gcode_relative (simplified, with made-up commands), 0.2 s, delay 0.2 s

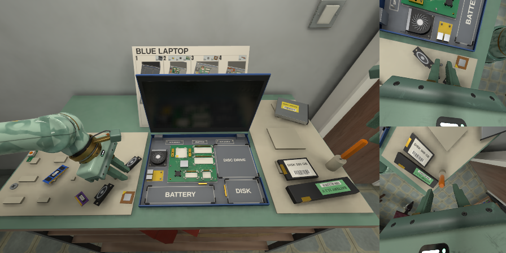R 422 -476 190, 1 0 -100, 86 -50 1, 48. L 390 194 45, 0 -41 -91, -100 1 0, 16. Base. Head -1 47. Camera 152 -1 507, 68 -1 -73, -1 -100 0

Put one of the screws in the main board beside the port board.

T2 G91 G1 X0.3 Y0.1 Z-5.6
